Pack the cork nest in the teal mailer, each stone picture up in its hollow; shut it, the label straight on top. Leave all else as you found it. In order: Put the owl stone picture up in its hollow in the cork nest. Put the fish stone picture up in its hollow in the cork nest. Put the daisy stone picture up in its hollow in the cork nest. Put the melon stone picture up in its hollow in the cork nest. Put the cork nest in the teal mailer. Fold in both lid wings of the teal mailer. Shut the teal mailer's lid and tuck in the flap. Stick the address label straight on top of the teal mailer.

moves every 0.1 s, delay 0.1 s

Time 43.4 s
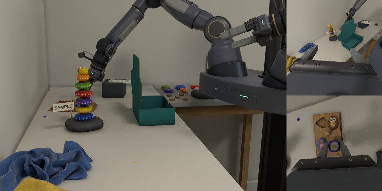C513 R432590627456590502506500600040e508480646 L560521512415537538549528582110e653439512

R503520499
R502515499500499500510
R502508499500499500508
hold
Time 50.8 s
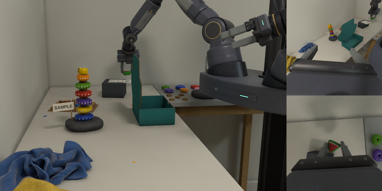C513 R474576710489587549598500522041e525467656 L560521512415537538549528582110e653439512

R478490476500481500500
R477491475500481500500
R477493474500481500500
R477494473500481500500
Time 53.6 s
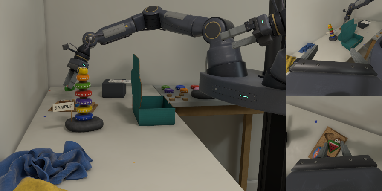C513 R412582626459587471442500581041e509505662 L560521512415537538549528582110e653439512

R489502480500481500500
R490503481501482500500
R491505482501483501500
R495512488500488501500
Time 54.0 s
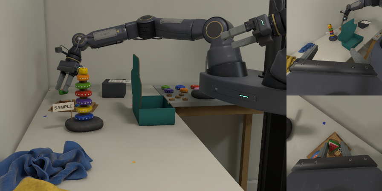C513 R407584618469587461422500563041e502516654 L560521512415537538549528582110e653439512

R498518493500493500500
R500514498
hold
R501499500
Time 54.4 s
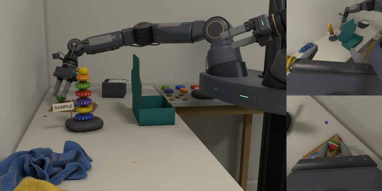C513 R406590615472587459417500555041e499523647 L560521512415537538549528582110e653439512

hold
hold
R501508500500499500500
R502517500
R502519500
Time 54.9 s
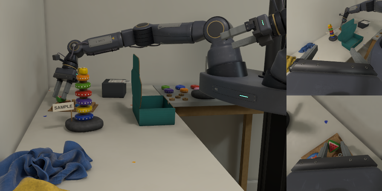C513 R406592615473587458416500554041e499524646 L560521512415537538549528582110e653439512

R501514501500500501510
R501508500500500500508
R501502500500500500500
hold
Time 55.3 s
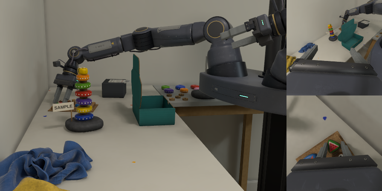C513 R406598616473587458416500554050e498528644 L560521512415537538549528582110e653439512

hold
hold
hold
hold
R501488500
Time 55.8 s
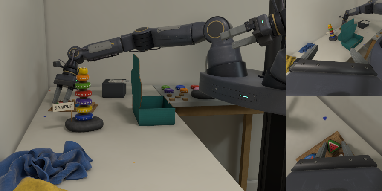C513 R406598616473587458416500554049e498528644 L560521512415537538549528582110e653439512

R502477500500499500490
R509471502499497501500
R517472505498495501500
R529478509496491502500
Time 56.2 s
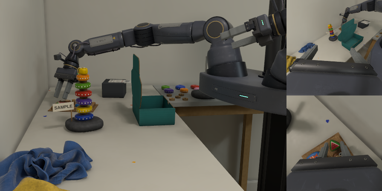C513 R408589616473586457414499552039e499524648 L560521512415537538549528582110e653439512

R535488509495488502500
R528500508496491501500
R515508503498495500500
R506509500499498500500
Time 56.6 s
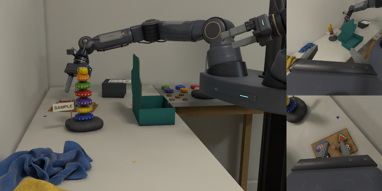C513 R420586620478583449409500540039e508520662 L560521512415537538549528582110e653439512

R503504500
hold
hold
hold
R502506501500500500489
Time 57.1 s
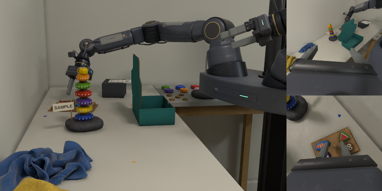C513 R420588620478583448408500539039e508521663 L560521512415537538549528582110e653439512

R502513502
R502515502
R501512500
R501507499
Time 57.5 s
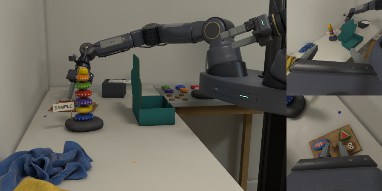C513 R421593620478583448408500539028e508524662 L560521512415537538549528582110e653439512

hold
R501499500
R501499500500500500471
hold
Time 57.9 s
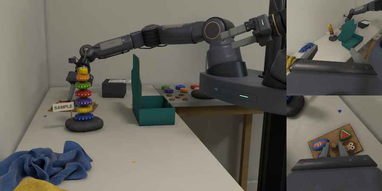C513 R420595620478583448408500539022e508526662 L560521512415537538549528582110e653439512

hold
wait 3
L501500499
L499501496498500500500
L495503491496499499500
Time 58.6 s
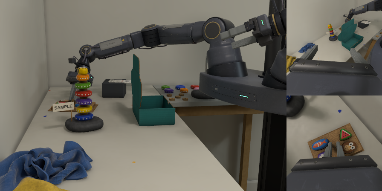C513 R420595620478583448408501539014e508526662 L560521511415537538549528582110e653439512

L490505485493499499500
L486507479490499498500
L481509473487499497500
L474510468485498497500
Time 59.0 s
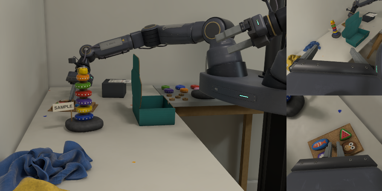C513 R420595620478583448408500539014e508526662 L554524504416543532549537579110e650438508

L469510465483498498500
L464510463482498498500
L460509461481497497500e474508469
L455508462481497497500e474513464
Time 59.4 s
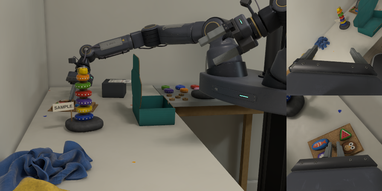C513 R420595620478583448408500539014e508526662 L540529490417553519549553569110e640439497

L452507462482497497500e472517462
L451507466484497496500e469520462
L452506469486496496500e470524462
L454505472489495495500e470528462
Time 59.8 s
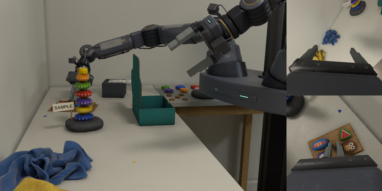C513 R420595620478583448408500539014e508526662 L518532475420560501550566556110e627446482

L457505475492495494500e471533463
L463508480495495491500e472537464
L469510481499495490500e473542466
L476512486503496489500e475544470
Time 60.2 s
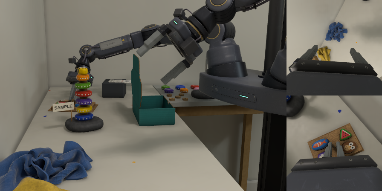C513 R420595620478583448408500539014e508526662 L500536466427568490554566552110e615460466

L483515489506497488500e477546473
L490515494509499487500e480546477
L497516497512501487500e483547480
L503517500515503487500e486547483
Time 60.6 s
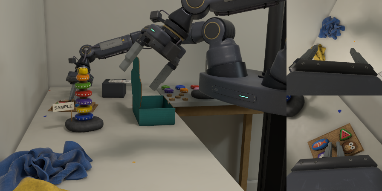C513 R420595620478583448408500539014e508526662 L493542462442581496563549560110e605479454

L507517502516504488500e488544487
L509515504516505490500e490542490
L510513505516506492500e491539493
L512511505516507493500e494536495
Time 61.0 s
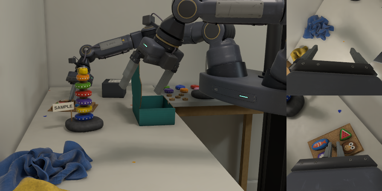C513 R420595620478583448408500539014e508526662 L496549463456588519574523564110e600497448

L511508505515506495500e494530497
L510506505512505496500e494522499
L509505503510505497500e496519500
L507502502507503499500e498514500
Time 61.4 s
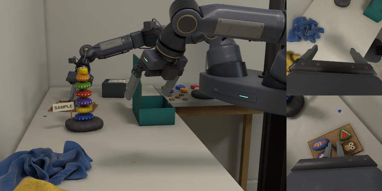C513 R420595620478583448408500539014e508526662 L500553465466585540580504560110e598510447

Re498497498 L505501501504502499500e498507500
Le497502501
L500499501500500500500
L501500500
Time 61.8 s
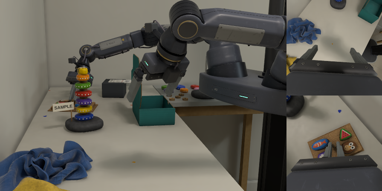C513 R420595620478583448408500539014e508525662 L501554466468583546582500557110e598514447

hold
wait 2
L502499500
L503499500
hold
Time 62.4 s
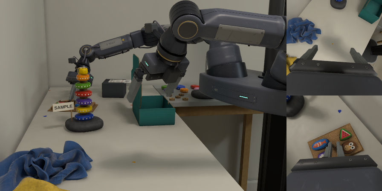C513 R420595620478583448408500539014e508525662 L501553466468583545582500558110e598514447

hold
hold
R502486500
R503472499
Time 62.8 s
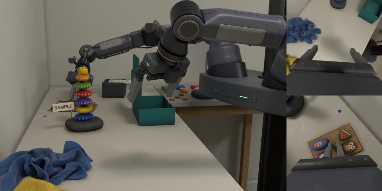C513 R420595620478583448408500539014e508525662 L501553466468583545582500558110e598514447

R504462497500501501500
R508460494500502501500
R513457488500503500500
R519453482500504500500
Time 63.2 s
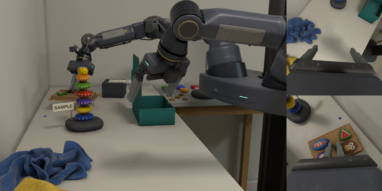C513 R422580619477583449409500541014e510516665 L501553466468583545582500558110e598514447

R523452479500505500500
R525453478500506500500
R524455477499506500500
R525456474499506500500
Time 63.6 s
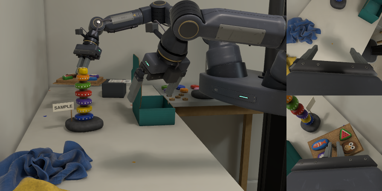C513 R432561609473583452413500549014e517499669 L501553466468583546582500558110e598514447

R526457473500506500500
R526459472500507500500
R526461471499507500500
R527463469499508500500
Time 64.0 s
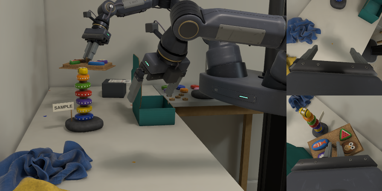C513 R442544598468583454418500557014e524481667 L501553466468583546582500558110e598514447

R528465466500508500500e516457477
R527469465500509500500
R527472463500509500500
R529475460500510500500
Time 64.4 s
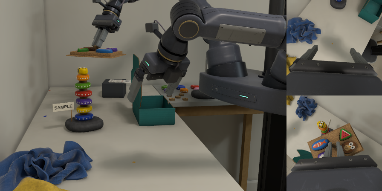C513 R453531583463583459426500568014e532463658 L501553466468583546582500558110e598513447

R529479459500510501500
R529483457499510501500
R528488457499511500500
R528491454499511500500
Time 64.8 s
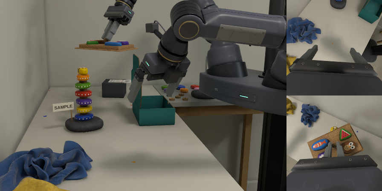C513 R464524565456583465437500578014e537451645 L501553465468583546582500558110e598513447

R528494454499511500500 L501499500
R528498454499511500500
R528500455499511500500
R528501454499511499500
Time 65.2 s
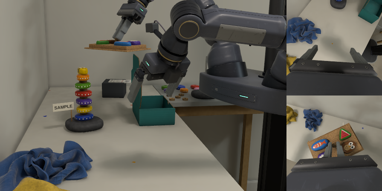C513 R476523546451583473451500587014e533449633 L501553465468583545582500558110e598513447

R528502455499511499500
R528503455499511500500e477512451
R529502455499511501500e482513447
R528501457499510500500
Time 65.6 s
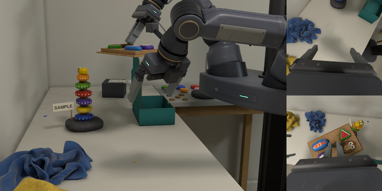C513 R487524526447583481466500594014e523452615 L501553465468583545582500558110e598513447

R525500463499509500500
R519500473500507500500
R511499486
R504498497499501500500
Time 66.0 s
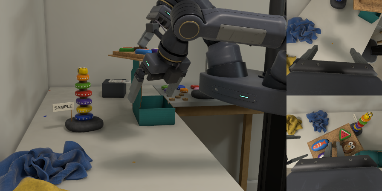C513 R496525511445583487478500597014e520456596 L502553465468583546582500558110e598513446

hold
hold
hold
hold
hold
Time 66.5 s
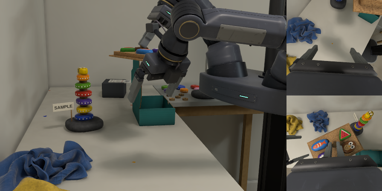C513 R496525511446583487478501598014e520456595 L502553465468583546582500558110e598513446

R500499502
hold
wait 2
B498499496
B491498485
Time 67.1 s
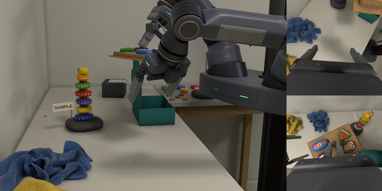C513 R496525511446583487478501598014e520456595 L502553465468583546582500558110e598513446

B481495469
B472493453
R502497504500500500500 B465491441
B460490434
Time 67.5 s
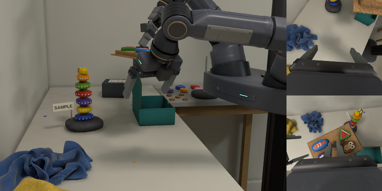C513 R496525526445583492486501599014e527456608 L498554480472583548586500551110e593513453

B458490430
B459490431
B461491434
B468492445
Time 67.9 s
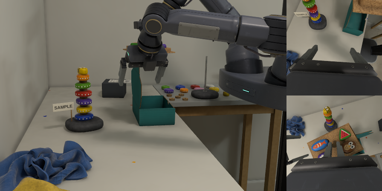C513 R501525564444583503507501600014e548456637 L494553518482583553595500532110e581513473

B476494458
B485496473
B493498489
hold
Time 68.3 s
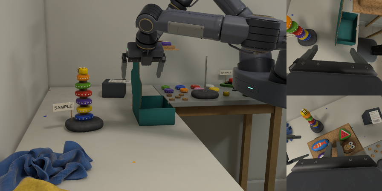C513 R509525587445583510520501598014e565457653 L495553543489583555598500520110e576514486

hold
hold
hold
R504512501 L502504499500500500460
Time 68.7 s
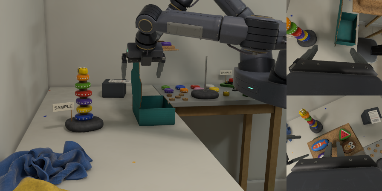C513 R509526587445583511520501598014e565456653 L495554543489583555598500519110e576513486

R505527501500501500500 L502511497500500500460
R505538502 L501514500500500500460
R504542502500501500500 L500512505
R503545502500501501500 L500507506
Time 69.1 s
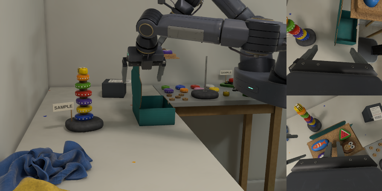C513 R510535587445583511521501598014e563459652 L496557542489583555598500519110e577515486

R501545502500501501500 L501502504500500500460
R500545501500501500500e481523489 L501500502500500500460
R499544501500501500500 L501499501500500500467
R499542502500501500500
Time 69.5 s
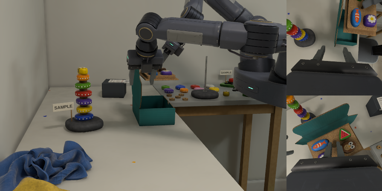C513 R510555588445583512522501598014e555466647 L496560543489583555598500519053e576517486

R500538501
R500529501
R501520500
R501510501
